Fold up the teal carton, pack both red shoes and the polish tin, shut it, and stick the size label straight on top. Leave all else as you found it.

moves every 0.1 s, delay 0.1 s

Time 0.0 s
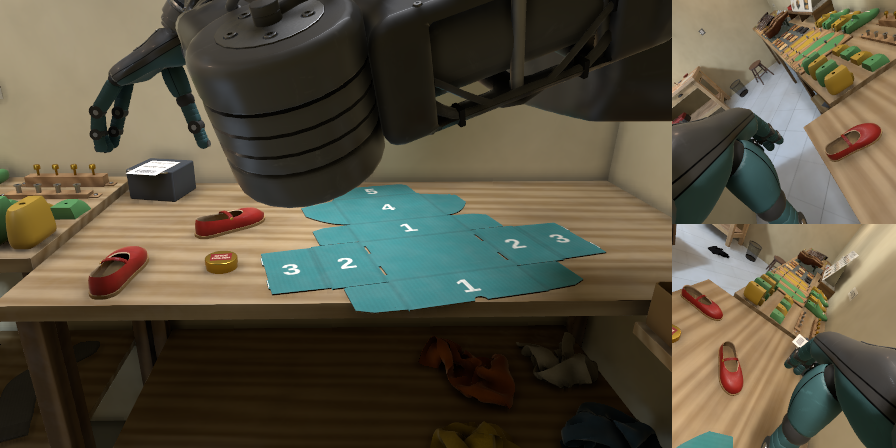C521 R484532515499600500400499499096t515488623i521606624m504606625r487607622e575424527 L442532410500600500600500502096t515512623i521394624m504394625r487393622e493509326

hold
R500498500 L500498500
R500494500e500494500 L500494500e500494500
R500488500e500489502 L500488500e500487500
R500482500e501483502 L500482500e500481500
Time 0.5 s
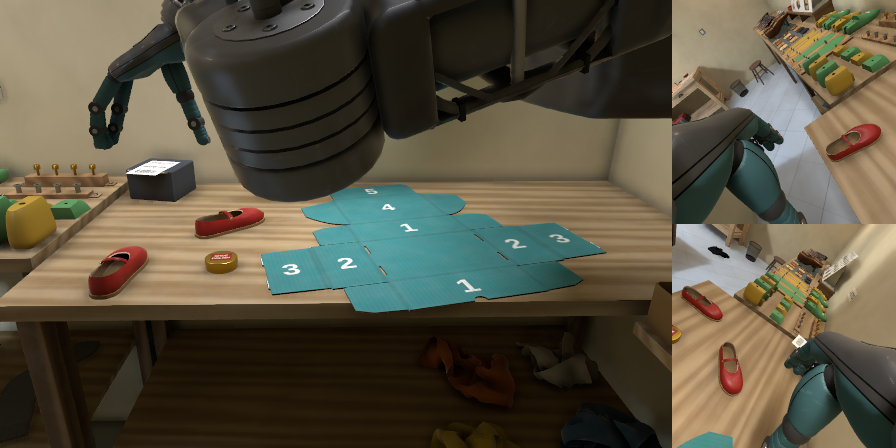C521 R484529515499600500400499499096t515488623i521606624m504606625r487607622e575421527 L442530410500600500600500502096t515512623i521394624m504394625r487393622e493506326

R500477500e498475495 L500477500e500479500
R500472500e495465485 L500473500e499477501
R500474501e496470490 L500475500e499477501
R499478501e499478499 L500478500e500478500
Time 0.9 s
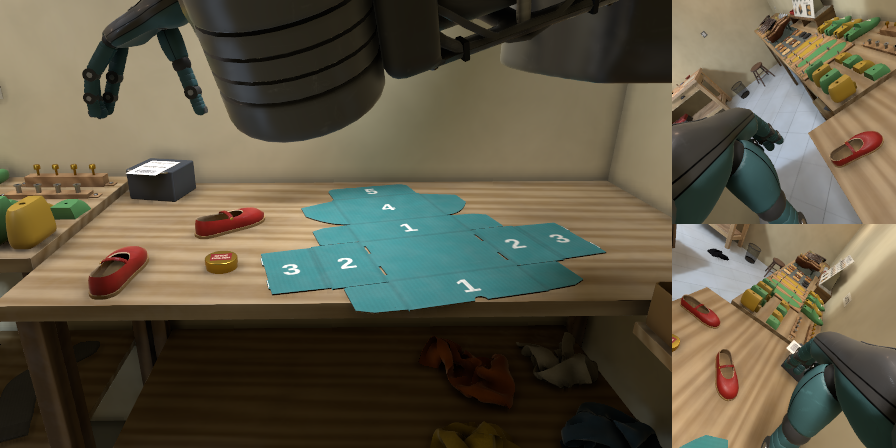C521 R484518515499600500400499499096t515488623i521606624m504606625r487607622e573409523 L442519410500600500600500502096t515512623i521394624m504394625r487393622e493497326

R500480500e500481502 L500480500e500479500
R500479500e499478499 L500479500e500479500
R500479500e499477498 L500478500e500479500
R500480500e501481502 L500480500e500479500
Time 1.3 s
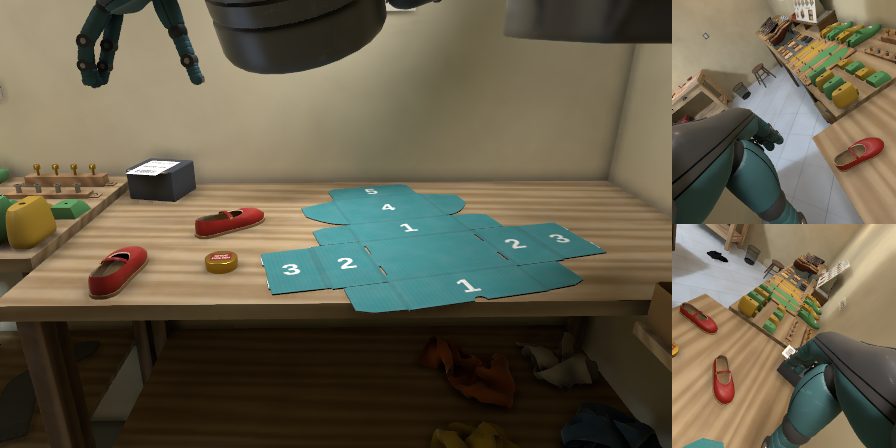C521 R484510515499600500400499499096t515488623i521606624m504606625r487607622e573400523 L442510410500600500600500502096t515512623i521394624m504394625r487393622e493488326

R500480500e501480501 L500480500e500480500
R500479500e500479499 L500480500e500480500
R500479500e499478499 L500479500e500480500
R500479500e500479500 L500479500e500479500
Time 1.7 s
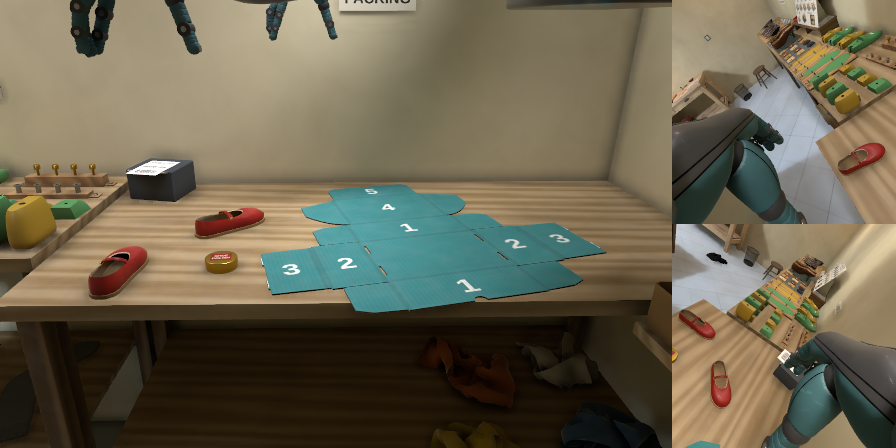C521 R484501515499600500400499499096t515488623i521606624m504606625r487607622e573391523 L442501410500600500600500502096t515512623i521394624m504394625r487393622e493479326

R500480500e501482503 L500481500e500479500
R500480500e501482503 L500481500e500480500
R500479500e500479501 L500479500e500479500
R500481500e502483505 L500480500e500479500
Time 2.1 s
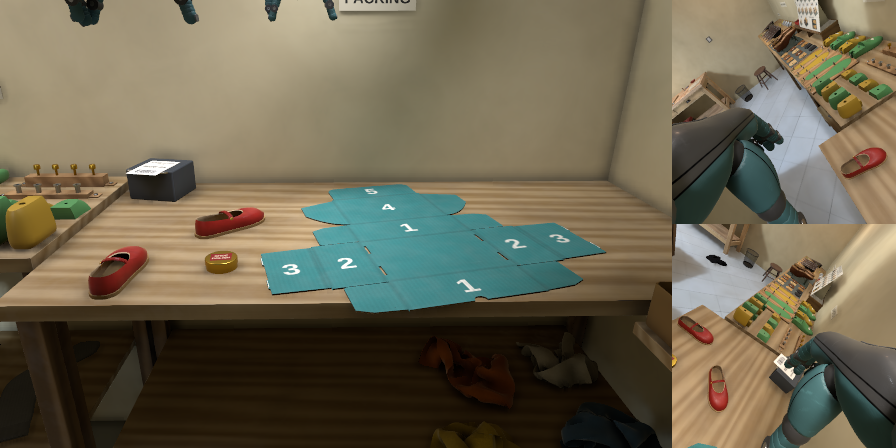C521 R484492515499600500400499499096t515488623i521606624m504606625r487607622e574382524 L442493410500600500600500502096t515512623i521394624m504394625r487393622e493470326

R500486500e504492514 L500485500e501481499
R500492500e503497511 L500492500e501489499
L500498500
R500500500
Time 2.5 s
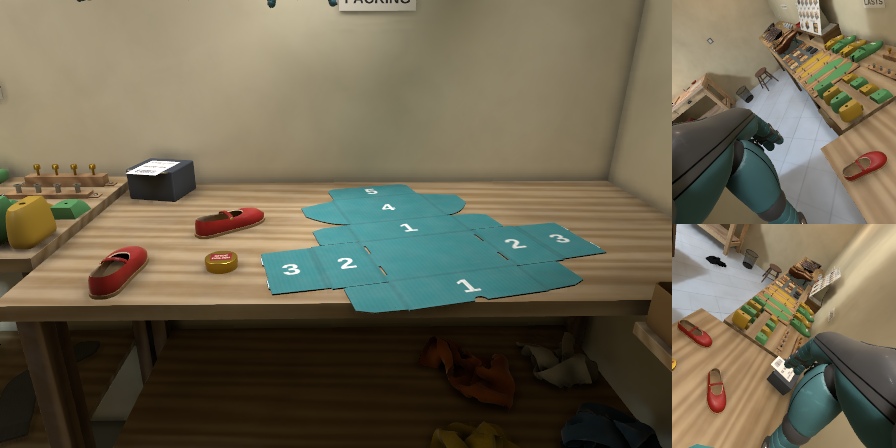C521 R484488515499600500400499499096t515488623i521606624m504606625r487607622e575380528 L442489410500600500600500502096t515512623i521394624m504394625r487393622e493465326

hold
hold
hold
Re503502503
Re508510510
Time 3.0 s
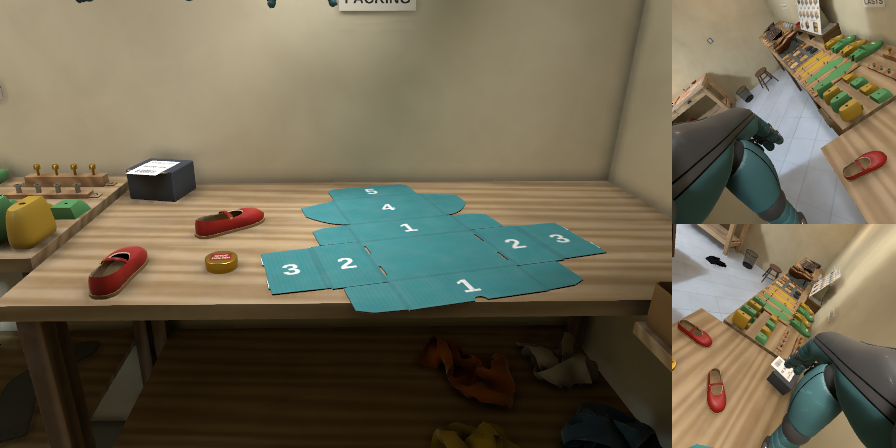C521 R484488515499600500400499499096t515488623i521606624m504606625r487607622e575381528 L442489410500600500600500502096t515512623i521394624m504394625r487393622e493465326

Re513518516
Re515522518
Re515524517
Re514525517
